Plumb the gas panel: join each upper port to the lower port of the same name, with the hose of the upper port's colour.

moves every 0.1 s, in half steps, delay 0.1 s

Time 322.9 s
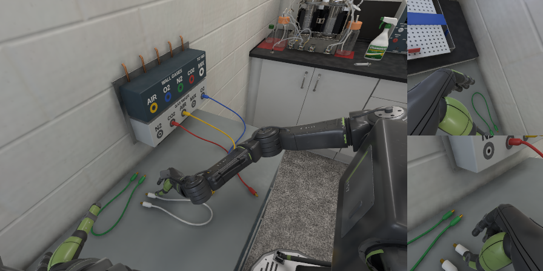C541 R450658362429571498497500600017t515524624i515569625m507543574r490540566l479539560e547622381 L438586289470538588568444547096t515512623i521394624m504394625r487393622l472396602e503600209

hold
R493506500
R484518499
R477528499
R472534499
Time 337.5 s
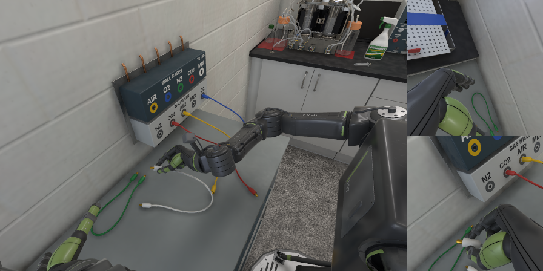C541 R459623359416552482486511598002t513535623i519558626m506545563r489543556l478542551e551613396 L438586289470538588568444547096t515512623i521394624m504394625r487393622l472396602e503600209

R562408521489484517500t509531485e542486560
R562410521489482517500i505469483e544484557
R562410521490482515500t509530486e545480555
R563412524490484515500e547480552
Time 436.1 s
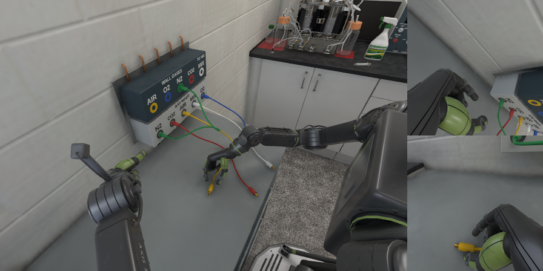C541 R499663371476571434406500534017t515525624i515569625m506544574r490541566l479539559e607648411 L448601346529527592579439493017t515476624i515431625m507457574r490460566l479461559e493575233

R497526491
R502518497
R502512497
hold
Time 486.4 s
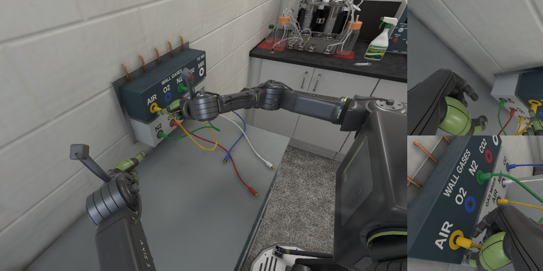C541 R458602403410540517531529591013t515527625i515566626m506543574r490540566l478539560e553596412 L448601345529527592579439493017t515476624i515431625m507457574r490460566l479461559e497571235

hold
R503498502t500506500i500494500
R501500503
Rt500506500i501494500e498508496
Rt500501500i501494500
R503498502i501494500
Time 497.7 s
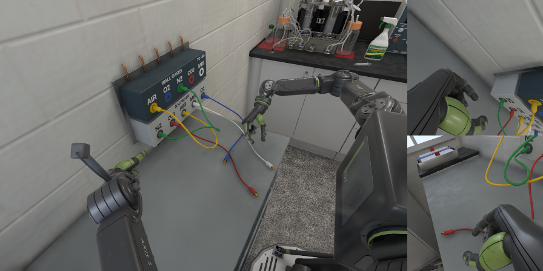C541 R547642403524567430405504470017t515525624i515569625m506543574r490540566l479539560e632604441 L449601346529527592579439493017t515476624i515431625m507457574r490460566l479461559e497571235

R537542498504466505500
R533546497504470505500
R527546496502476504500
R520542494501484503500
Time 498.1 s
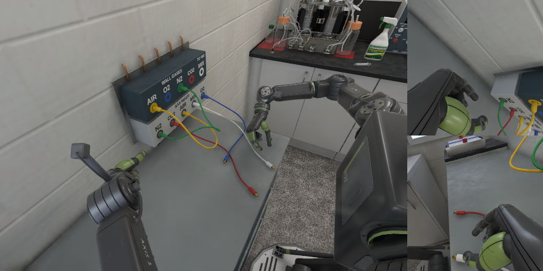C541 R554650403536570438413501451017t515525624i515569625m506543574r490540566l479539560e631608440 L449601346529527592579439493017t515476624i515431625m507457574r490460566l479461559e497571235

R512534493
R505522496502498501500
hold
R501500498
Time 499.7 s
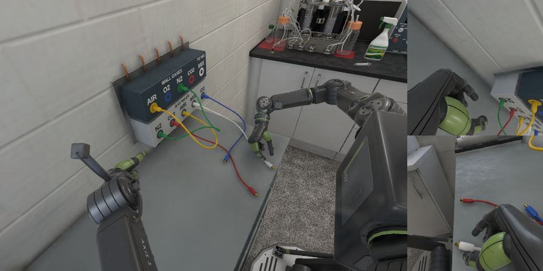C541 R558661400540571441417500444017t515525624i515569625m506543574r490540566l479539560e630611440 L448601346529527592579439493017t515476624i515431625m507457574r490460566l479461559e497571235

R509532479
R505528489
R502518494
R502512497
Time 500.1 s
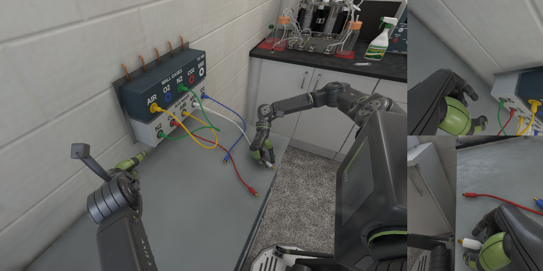C541 R559668396540570441417500444017t516525625i515569625m506543574r490540566l479539560e630614439 L448601346529527592579439493017t515476624i515431625m507457574r490460566l479461559e497571235

hold
hold
hold
R504506498500502500500t498505500i499497500
hold
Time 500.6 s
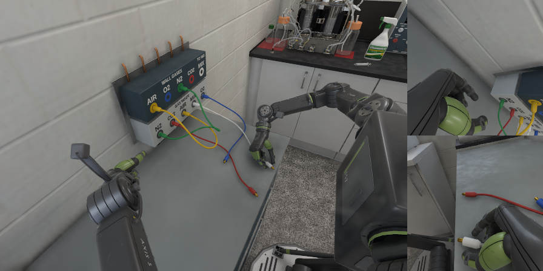C541 R559668396539571441417500444017t517525625i516569625m506543574r490540566l479539560e630614439 L448601346529527592579439493017t515476624i515431625m507457574r490460566l479461559e497571235

Rt498506500
Rt498506499i500496500
hold
Rt498505500i500496500
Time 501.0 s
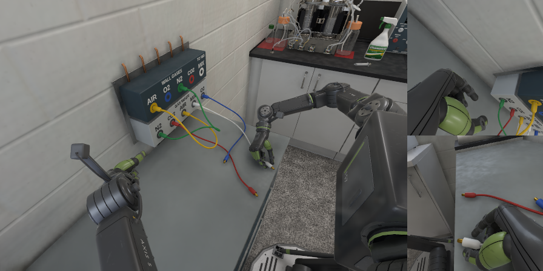C541 R559668396539570440416499445009t517531624i516567625m506543574r490540566l479539560e630614439 L448601346529527592579439493017t515476624i515431625m507457574r490460566l479461559e497571235

Ri499495500
Rt498504500
Rt498505500i500494500
R506508502t498505499i500493499
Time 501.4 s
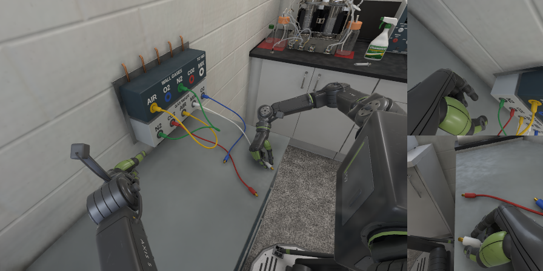C541 R559668396538570440416499445005t517534625i516565626m506543574r490540566l479539560e630614439 L448601346529527592579439493017t515476624i515431625m507457574r490460566l479461559e497571235

Ri500492499
Rt499512496i501485496m500500499r500500499l500500499
Rt501523491i504475490m500500497r500500497l500500497
Rt503532485i506466484
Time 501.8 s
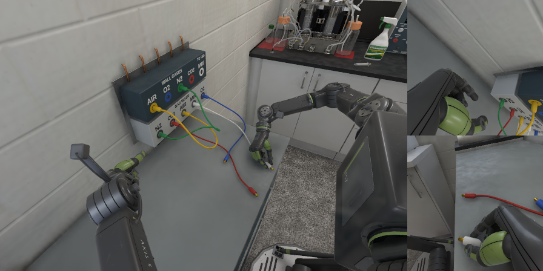C541 R559668396538570440416499445001t516537625i516563626m506544573r490540566l479539559e630614439 L448601345529527592579439493017t515476624i515431625m507457574r490460566l479461559e497571235

Rm500500497r500500497l501500497
Rm501500497r500500497l501501497
Rm501500497r500500497
Rm500500497r500500497l500500498
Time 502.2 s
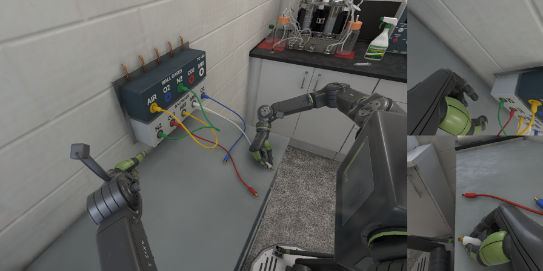C541 R559668396539570440416499445000t517538624i516562626m507544568r490540561l479540555e630614439 L449601345529527592579439493017t515476624i515431625m507457574r490460566l479461559e497571235

Rm500500497r500500497l500500498
hold
Rm500500497r500501498l500501498
hold
hold
Rm500501498r499501499l500501499
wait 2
Rt502527488i505471487r500501499
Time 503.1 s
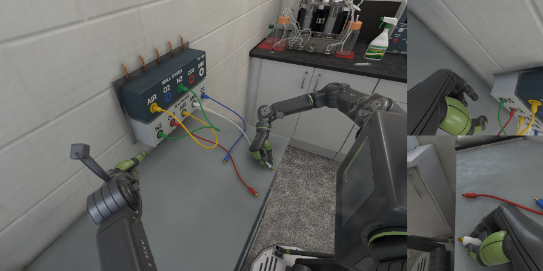C541 R559668396539570440417499445000t517538624i516562626m507545563r490542557l478542551e630614439 L448601346529527592579439493017t515476624i515431625m507457574r490460566l479461559e497571235

R504506500t501525489i504473488
R504502500t501523490i504475489r500501499
R504498500t501522491i504476490
R504494500i503476491
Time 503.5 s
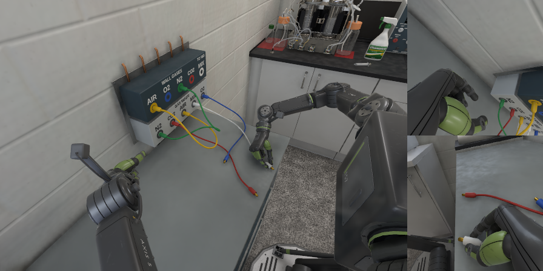C541 R559668396539570441416500445001t517538624i517562626m507545563r490543556l478542551e630614439 L448601346529527592579439493017t515476624i515431625m507457574r490460566l479461559e497571235

R504488500t501521492i503477491
R503478499t500514495i502483494
R501470498t500509497i502488496
R501468498
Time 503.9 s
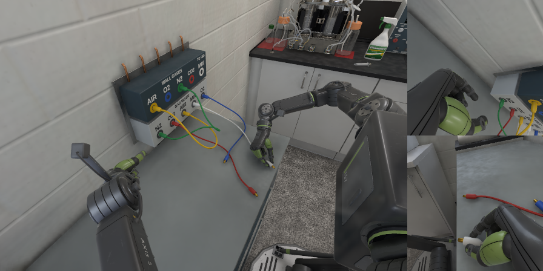C541 R559665396539571441416500445001t516537624i517562626m507545563r490543556l478542551e631613439 L449601346529527592579439493017t515476624i515431625m507457574r490460566l479461559e497571235

R501470498
R501480498
hold
hold
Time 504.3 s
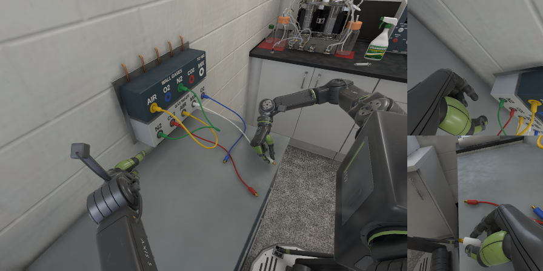C541 R559660396539571441416500445002t515536625i516562626m507545563r490543556l478542551e632611439 L448601346529527592579439493017t515476624i515431625m507457574r490460566l479461559e497571235

hold
R501488498
R502476501
R500462504500504500500
R495452508501510498500
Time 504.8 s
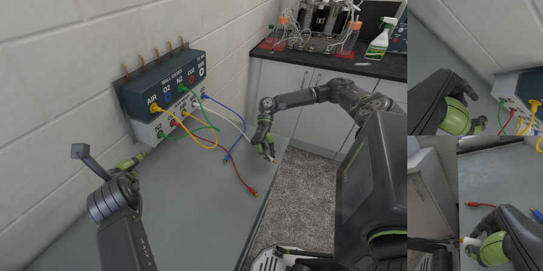C541 R559657396539570441416500445002t515536625i516562626m507545563r490543556l478542551e632610440 L448601346529527592579439493017t515476624i515431625m507457574r490460566l479461559e497571235

R492448516502518497500
R488450523503526495500
R484454528504532493500
R482460531504534493500
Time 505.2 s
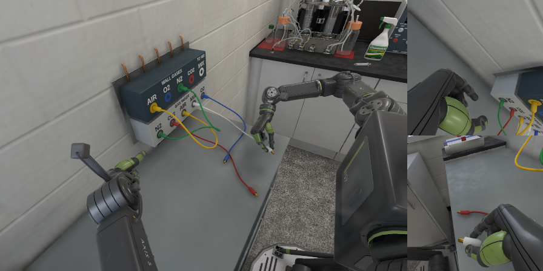C541 R556647400531571437409504459002t515536625i516562626m507545563r490543556l478542551e636604440 L449601346529527592579439493017t515476624i515431625m507457574r490460566l479461559e497571235

R484464532503536495500
R484464532502536494500
R482466531503536492500
R482466531503536492500
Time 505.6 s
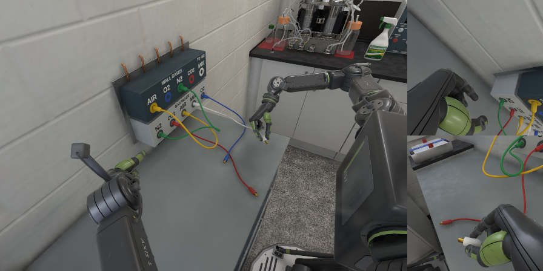C541 R552639408517571432402509485002t515536625i516562626m507545563r490543556l478542551e641597440 L449601346529527592579439493017t515476624i515431625m507457574r490460566l479461559e497571235

R482466531503536492500
R482468531501536491500
R482468531500536493500
R482468531500536493500
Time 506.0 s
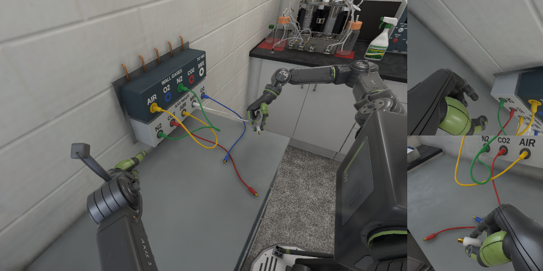C541 R546632416501571430402516515002t515536625i516562626m507545563r490543556l478542551e645592439 L448601346529527592579439493017t515476624i515431625m507457574r490460566l479461559e497571235

R483470530500536493500
R483470530497536493500
R483470530494536494500
R482470531493536496500
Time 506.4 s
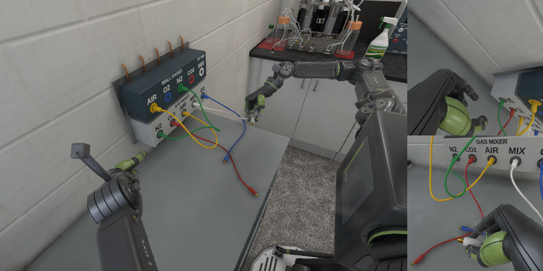C541 R542626422488570430409521537002t515536625i516562626m507545563r490543556l478542551e646590438 L449601346529527592579439493017t515476624i515431625m507457574r490460566l479461559e497571235

R482472531491536496500
R483474530491536496500
R483472530489536498500
R483472530490536501500
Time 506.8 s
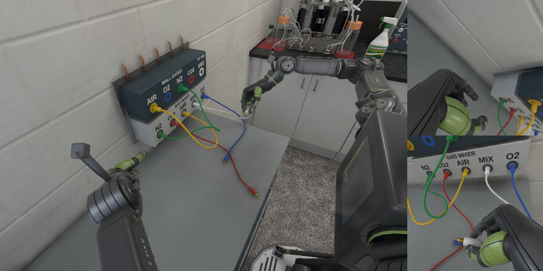C541 R538621429471566431423527558002t515536625i516562626m507545563r490543556l478542551e646589438 L449601346529527592579439493017t515476624i515431625m507457574r490460566l479461559e497571235

R483474530490536501500
R484476528488536500500
R483476530487536501500
R483476530488534504500
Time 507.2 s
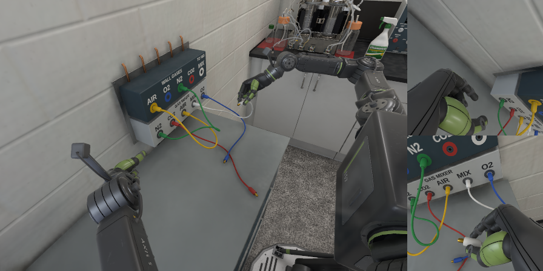C541 R533615436453560436441533574002t515536625i516562626m507545563r490543556l478542551e646589438 L449601346529527592579439493017t515476624i515431625m507457574r490460566l479461559e497571235

R482476529490534505500
R483476527491536503500
R483476527490536505500
R483476527490536505500
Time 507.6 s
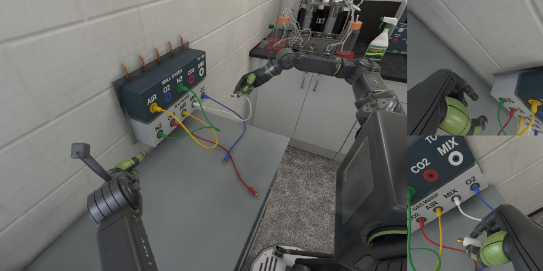C541 R528611443435554446461537584002t515536625i516562626m507545563r490543556l478542551e644591439 L449601346529527592579439493017t515476624i515431625m507457574r490460566l479461559e497571235

R482478529490536505500
R482478529490536505500e475512510
R482478529490536501500e465512511
R483478527491534496500
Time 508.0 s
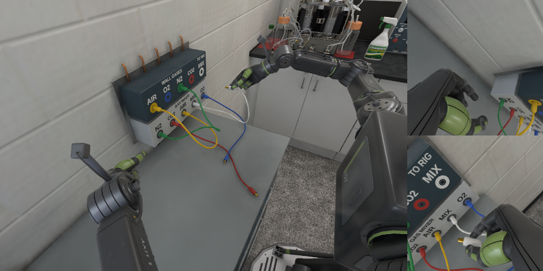C541 R523605451420548463485544589002t515536625i516562626m507545563r490543556l478542551e638594441 L449601346529527592579439493017t515476624i515431625m507457574r490460566l479461559e497571235

R481480526491534492500
R479480525491534487500
R480480523489532484500t502511497
R480480523490530482500
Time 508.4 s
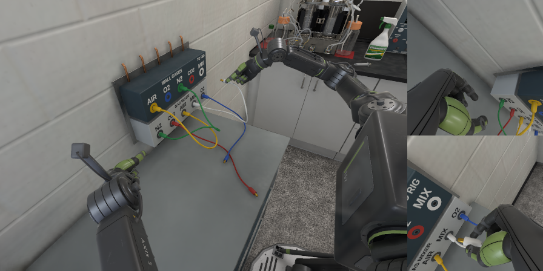C541 R519602457417552478508549587002t515536625i516562626m507545563r490543556l478542551e628597443 L449601346529527592579439493017t515476624i515431625m507457574r490460566l479461559e497571235

R482482524490530482500i501489497
R480484523489532484500t502512496i501487496
R479486522488530485500t502510497i501489497
R475490524489524488500
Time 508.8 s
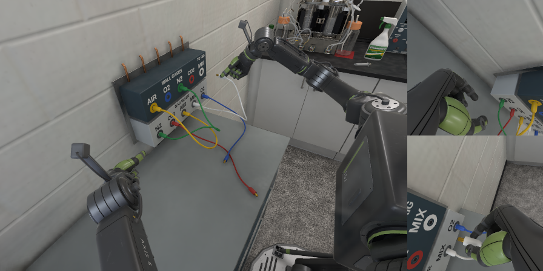C541 R514599464422562493536554576002t515536625i515562626m507545563r490543556l478542551e606596443 L448601346529527592579439493017t515476624i515431625m507457574r490460566l479461559e497571235

R468498527492518490500
R461502527494512494500t501510497
R459504526498506496500t501511496i502488496
R464504522t501510497i502489497
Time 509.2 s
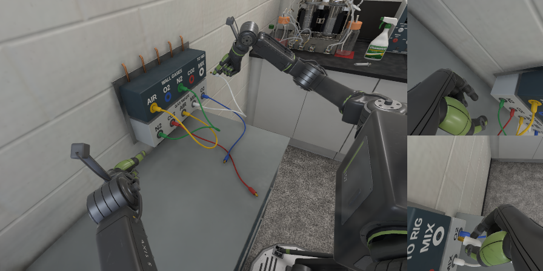C541 R506600470425566497546556569002t516536625i516562626m507545563r490543556l478542551e594593441 L448601346529527592579439493017t515476624i515431625m507457574r490460566l479461559e497571235

R477502514
R488498507i501489497
R496498502
hold
